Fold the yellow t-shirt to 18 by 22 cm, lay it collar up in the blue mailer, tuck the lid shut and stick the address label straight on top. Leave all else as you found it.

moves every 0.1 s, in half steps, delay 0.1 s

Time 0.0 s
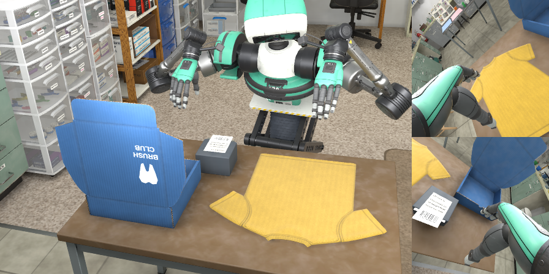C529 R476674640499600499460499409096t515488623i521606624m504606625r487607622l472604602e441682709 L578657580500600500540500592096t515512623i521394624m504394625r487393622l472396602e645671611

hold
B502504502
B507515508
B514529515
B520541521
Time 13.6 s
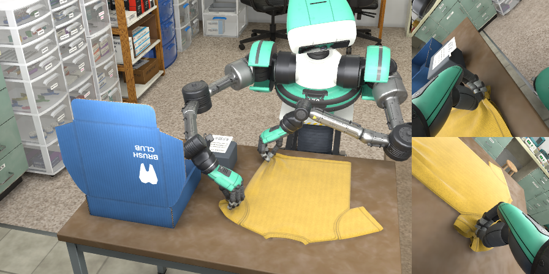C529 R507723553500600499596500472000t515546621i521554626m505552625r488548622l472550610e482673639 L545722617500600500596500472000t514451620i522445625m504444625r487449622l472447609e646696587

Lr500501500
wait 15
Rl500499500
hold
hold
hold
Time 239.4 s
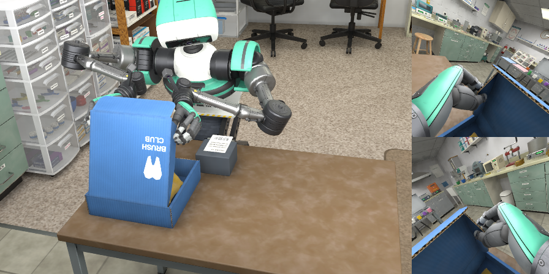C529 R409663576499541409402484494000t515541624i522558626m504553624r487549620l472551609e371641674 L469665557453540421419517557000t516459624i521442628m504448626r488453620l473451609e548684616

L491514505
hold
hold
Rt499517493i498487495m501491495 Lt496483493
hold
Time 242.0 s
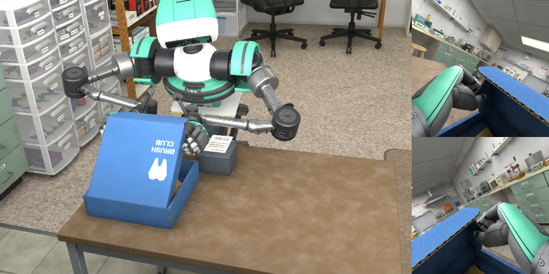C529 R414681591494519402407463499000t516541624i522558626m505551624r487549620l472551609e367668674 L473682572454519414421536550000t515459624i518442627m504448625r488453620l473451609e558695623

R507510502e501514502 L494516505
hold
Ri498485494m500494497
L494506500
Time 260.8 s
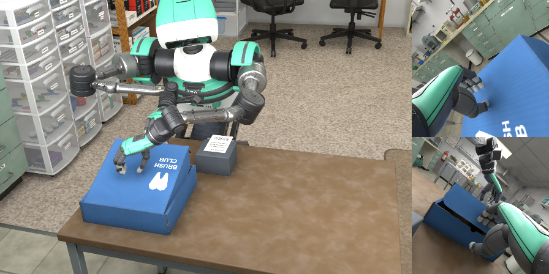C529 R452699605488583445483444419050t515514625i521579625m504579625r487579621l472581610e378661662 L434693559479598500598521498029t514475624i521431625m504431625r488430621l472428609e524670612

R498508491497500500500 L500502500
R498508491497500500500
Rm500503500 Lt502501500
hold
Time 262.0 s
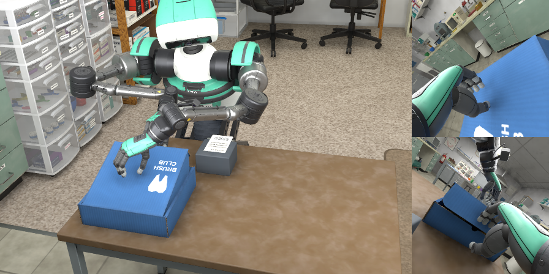C529 R451701603488581443483442421051t515514625i521579625m505581626r487579621l472581610e377662662 L434691554480598496596521518031t516477625i521431625m504431625r488430621l472428609e527669612

R500498500 L499496477500468500500
R500496500m499500500 L498496476500466500500
L499500474498466501500
L499498474498464501500
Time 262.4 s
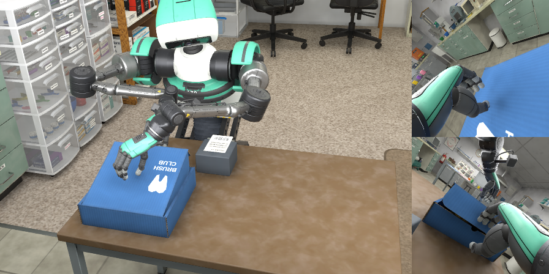C529 R451700603488581443483442421051t515514625i521579625m504580625r487579621l472581610e377662662 L434690549481598492589521540030t515476624i521431625m504431625r488430621l472428609e529668612

R500498500 L499500474498464501500
R500496500m501500500 L498498476498464501500
Rm501500500 L498502476498464501500
R500498500 L498500476497466500500
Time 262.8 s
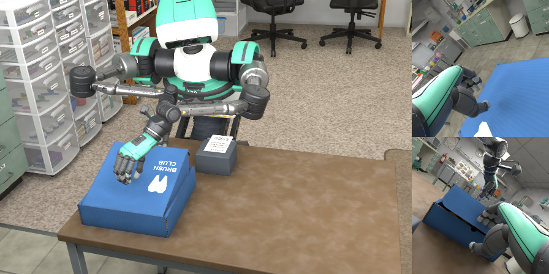C529 R451700603488581443483442421051t515514625i521579625m504580625r487579621l472581610e377662662 L434690544483598486576522562030t515476624i521431625m504431625r488430621l472428609e529666612

R500498500 L498500476497466500500e480482501
R500496500 L497500479498468501500
L496502480498470501500
L496502480498472501500
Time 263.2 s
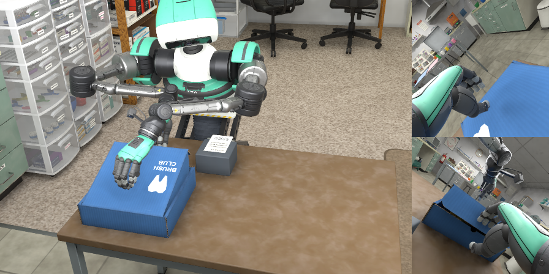C529 R451699603488581443483442421050t515514625i521579625m504579625r487579621l472581610e377662662 L433691538486597481558523578030t515476624i521431625m504431625r488430621l472428609e525663612

R500498500 L497502481498472501500
L498502483497474500500
Rm499500500 L498502486497480500500
R500498500 L498500491497488500500
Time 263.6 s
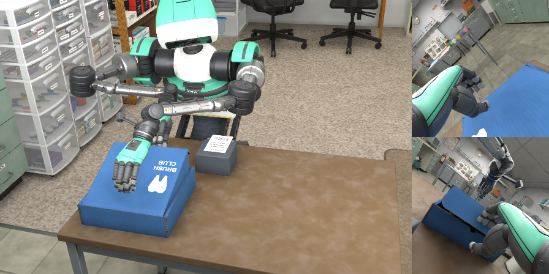C529 R451699603488581443483442421050t515514625i521579625m504579625r487579621l472581610e377662662 L433691534490597478541524588030t515476624i521431625m504431625r488430621l472428609e519662613

hold
hold
L498500501
Rm500501501 Lt508511500i500494500m500494500r500493501l500492500
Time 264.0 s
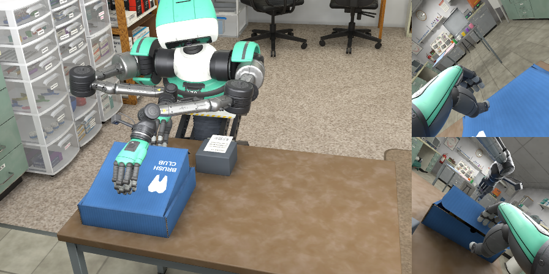C529 R451699603488581443483442421050t515514625i521579625m504579625r487579621l472581610e377662662 L433692533491597477536525590030t515476624i521431625m504431625r488430621l472428609e517662613

Lt507522500i500490501m501493500r500490502l502497500
Lt506517502i500490501m501493501r500490501l503497500
Lt506511501i500490501m500492501r500491500l503499500
Rm501501500 Lt507509500i500492500m500492500r500492500
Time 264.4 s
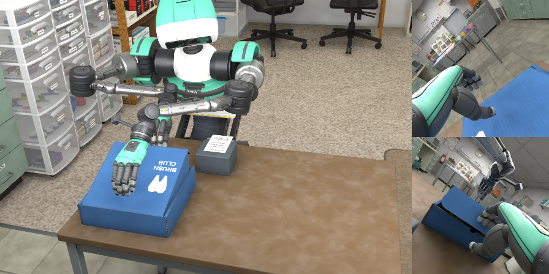C529 R451699603488581443483442421050t515514625i521579625m504579626r487579621l472581610e377662662 L433692533491597477537525590058t523495626i521421626m505423626r488420623l475424609e517662613

Lt507512498i500493499m500493499r500492499l500498500
Lt507513497i500494499m500493499r500493499
Rm500502500 Lt507512497i500495499m500493500l499498500
Lt507508497m500494500
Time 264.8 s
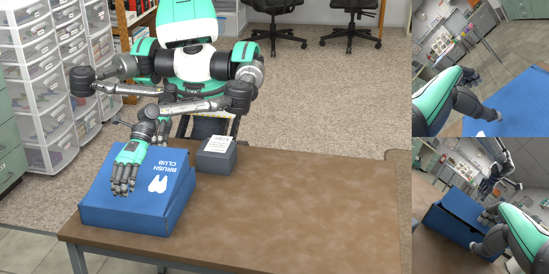C529 R451699603488581443483442421050t515514625i521579625m504579625r487579621l472581610e377662662 L433692533491597477537525590080t532508624i521412626m504414625r488410622l475421610e516662613

Lt508504498
Rm500501500 Lt509501498
Lt509501498
Lt510500498
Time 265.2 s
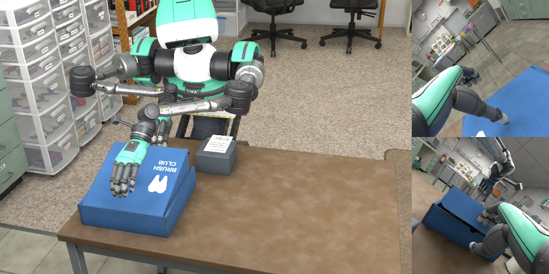C529 R451699603488581443483442421051t515514625i521579625m504580625r487579621l472581610e377662662 L433692533491597477537525590089t542514621i521409625m504409625r488409621l475420610e517662613

Lt510500497
Lt511499497
Lt512499496
Lt510499496
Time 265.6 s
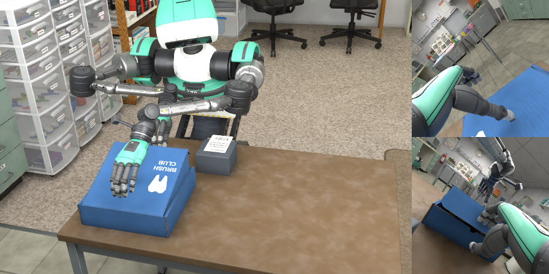C529 R451699603488581443483442421051t515514625i521579625m504580625r487579621l472581610e377662662 L433692533491597477537525590089t555513617i521409625m504409625r488409621l475420610e517662613

Lt510499496
Lt508499496
Rm500500501 Lt508499496
Lt508499496
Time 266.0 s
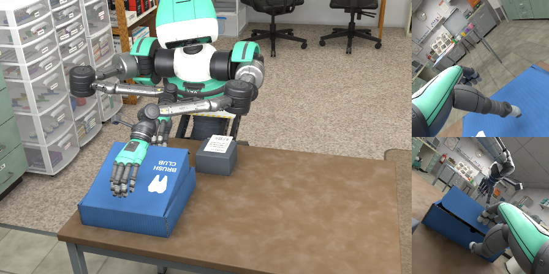C529 R451699603488581443483442421051t515514625i521579625m504580625r487579621l472581610e377662662 L433692533491597477537525590087t567512612i521409625m504409625r488409621l475420610e517662613

Lt507499496
Lt507499496
Rm499500500 Lt508498495
Lt507499496
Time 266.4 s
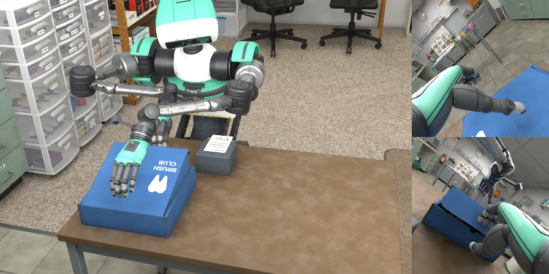C529 R451699603488581443483442421050t515514625i521579625m504579626r487579621l472581610e377661662 L433692533491597477537525590086t577511607i521409625m504409625r488409621l475420610e517662613

Lt507498495
Lt507498495
Lt507498495
Rm500501500
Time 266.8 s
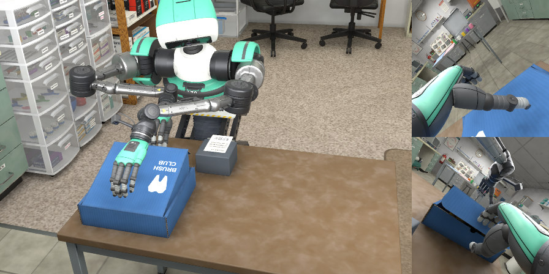C529 R451699603488581443483442421050t515514625i521579625m503579626r487579621l472581610e377662662 L433692533491597477537525590084t586508601i521409625m504409625r488409621l475420610e517662613

Lt506498495
Rm501501499 Lt507497494
Lt507497494
L502506499500498500500t506498494
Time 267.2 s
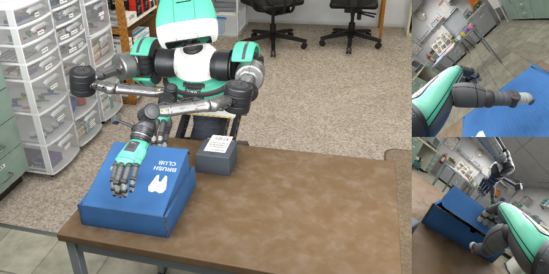C529 R451699603488581443483442421050t515514625i521579625m504580625r487579621l472581610e377662662 L433692533491597477537525590081t594506594i521409625m504409625r488409621l475420610e517662613

L500514497500496500500t506498494
Rm500500501 L499520496500496500500t506497493
L499520496500496500500t506497493
L500520497500496500500t506497493
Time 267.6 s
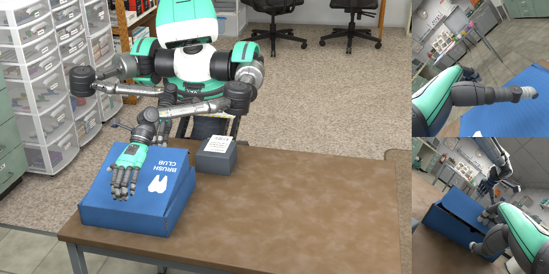C529 R451699603488581443483442421051t515514625i521579625m504580625r487579621l472581610e377662662 L433695532492597477535525590078t602502586i521409625m504409625r488409621l475420610e516663614

L500520497500496500500t505498494
L500520497t505497493
L502520499500498500500t505496492
L500520500t505496492
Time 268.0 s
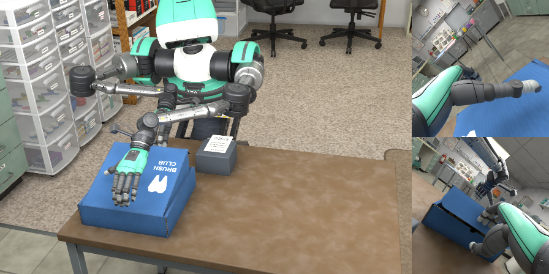C529 R451699603488581443483442421050t515514625i521579625m504579625r487579621l472581610e377662662 L433699532492597477532525591074t608499578i521409625m504409625r488409621l475420610e515665614

L500522500t504497493l500499500
L500524500t504497493l500498500
L501526502t504497493l501498500
L501526502t504497493l501498500e501506502
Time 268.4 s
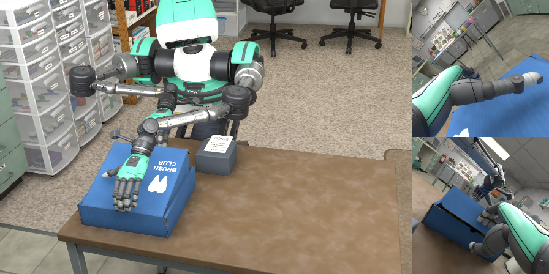C529 R451699603488581443483442421050t515514625i521579625m504579625r487579621l472581610e377662662 L433704532492597477532525591070t614494568i521409625m504409625r488409621l473418610e515667614

Rm499500500 L500526503t504496493l501497500e501504502
L500522503t504495492
L501520504t503495491l501496499
R500500500 L501510502t503495491l501494499
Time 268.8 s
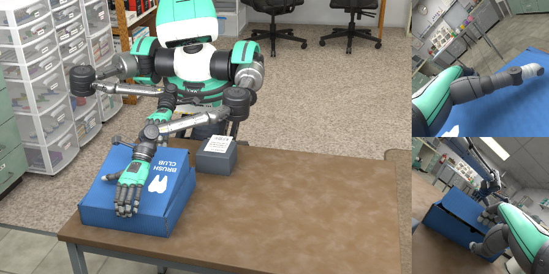C529 R451699603488581443483442421050t515514625i521579625m504579625r487579621l472581610e377661662 L433709532492597477532525591065t619489558i521409625m504409625r488409621l473414610e515669614

L503506503t503497491
L504502507502500499500t502498494l500496499
Rm501500501 L505500512504500499500l500498499
L505498515
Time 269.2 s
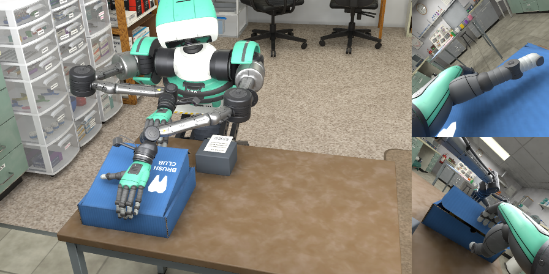C529 R451699603488581443483442421050t515514625i521579625m503579625r487579621l472581610e377661662 L433711533493597477532524592061t622485548i521409625m504409625r488409621l472409608e516669614

L503500516504500499500
L503500516l501501501
L504500517504500499500i500503501m499501500l501502501
Rm500503500 L506500516i501505501m499502500r499500500l501500500
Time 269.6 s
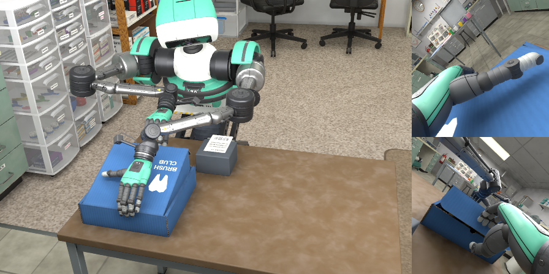C529 R451699603488581443483442421049t515514625i521579625m504577625r487579621l472581610e377661662 L434711536493598480532522592062t622485548i521407625m504408625r488408621l472408608e518669613

L503500516504500499500i501507501m499503499
Rm500504500 L503500516i501509501m500505499r499501501
L503500516503500497500m500505499r500502501
L506500516i500508500m501505500r501501500
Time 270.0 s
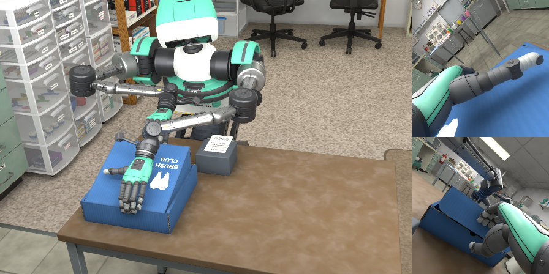C529 R451699603488581443483442421048t515514625i521577625m504577625r487579621l472581610e377661662 L435710539494598482532520593061t622485548i522409626m504409625r487409622l472409608e521669613

Ri500504501m500505501 L504500517504500499500i499506500
L503500519i499505500m501504501
Rm499506501 L503500519i498506500r500499500
R497500497500500500500i501505500m499507501 L503498519503502497500i498508500m501506501r500501500
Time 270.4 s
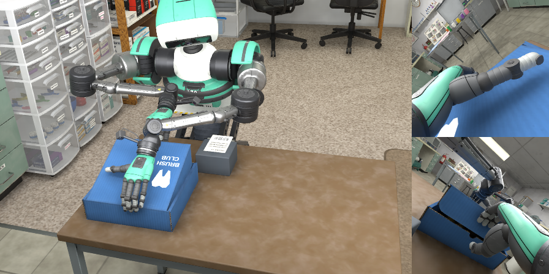C529 R451698603488581443483441421048t515514625i521577626m504576625r487579621l472581610e378661662 L436710542494598483532518593063t622485548i521407625m504407626r487408622l472409608e522669613

L501498520m501509500r500503500
Rm500509502 L500498518503500500500i499510501r500505500
Rm500510502 Li500509501m500510500r501506500
Ri500503500m500512502 L498500510r501507500
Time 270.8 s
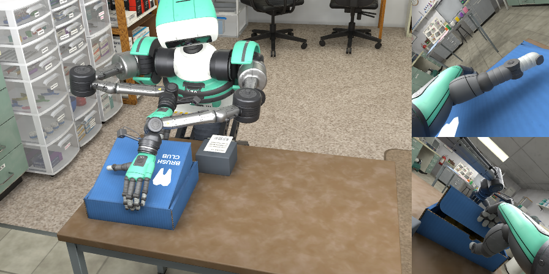C529 R452698604488580442483440422048t515514625i521580625m504575625r487579621l472581610e378661662 L437710544495599485532516593064t622485548i520405625m504406626r487406622l472409608e524669612

L497500508500502500500r502509500
Rm500513502 Li499509501r502510500
Ri500502500m500514502
R496506490500500500500
R496506490496500501500i500501500m501515501 Lr501510500
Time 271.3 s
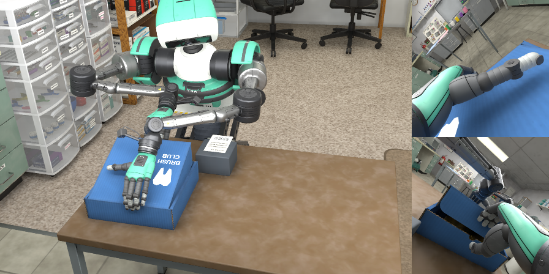C529 R452698604488580441483440422049t515514625i521581625m504576625r487579621l472581610e378661662 L437710544495599485532516593064t622485548i520405625m504406626r488407622l472409608e524669612

R496506490494500502500 Lr500510500
R498508491494500502500i499500500m501515501
R498510491494500502500i500498500e500498497
R498510491496500501500i500498500 L498502510498500501500
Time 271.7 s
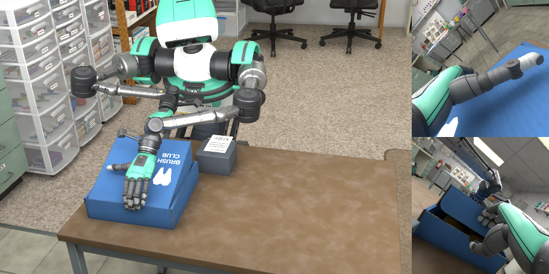C529 R452698604486576436484435426052t515514625i521582625m504580625r487579621l472581610e379662661 L437710544495599485532516593064t622485548i520405625m504407626r487408622l472409608e524669612

R498514491 L498502510496500501500
R496518493502498499500 L498502510494500502500r502509500
R498522494503498500500m501507501 L498504510493500504500
R498526494503500500500m501505501 L498504510491500502500e514500498
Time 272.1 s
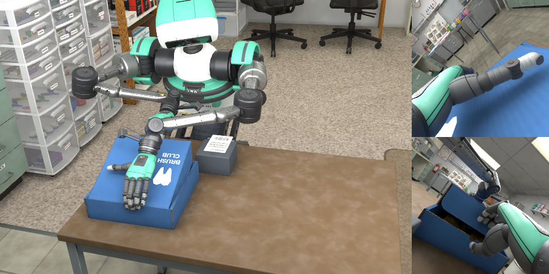C529 R452700604486572433484431429053t515514625i521580625m504585626r487579621l472581610e379663660 L437710544494598482532519593064t622485548i520405625m504407626r487408622l472409608e525670612

R498526494m500503501 L496504511490502504500e514498498
R497524497 L496504511491502505500
R499518498m500501500 L498504510491500505500
R499518498m500501500 L498506507491500502500m501507499r501506500
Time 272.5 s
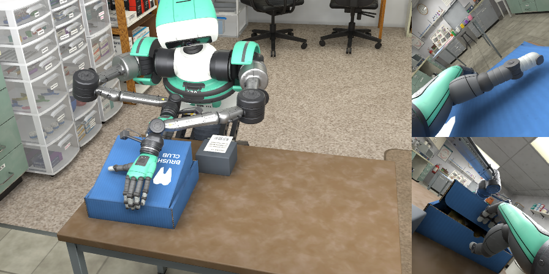C529 R452704604485572432485430430053t515514625i521580625m504584626r487579621l472581610e380665659 L437711544492597476532525591061t622485548i520408625m504410626r488410622l472409608e528670612

R499516498m500501500 L498506507491500502500i500506500r501503500
R499516498m500501500 L498506507493500504500i500506500r500499500
R500514500m500501500 L498506504494500502500m500505500r499496500
R500512500m499500500 L498504504494500502500r498493499
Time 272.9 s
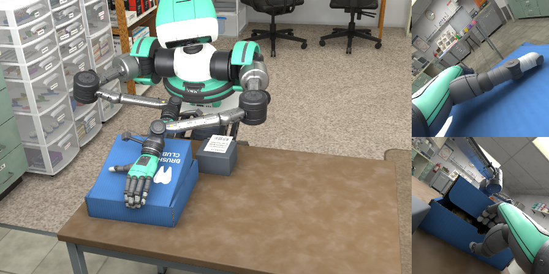C529 R452707604485573433485431429052t515514625i521580625m504582626r487579621l472581610e380667659 L437711544490595470531532590058t622485548i520410625m504412626r488412622l472409608e529672612

Lr499496500
Rm500499500 L500504503r500499500
Lt500500501r500502500
Lt499499503
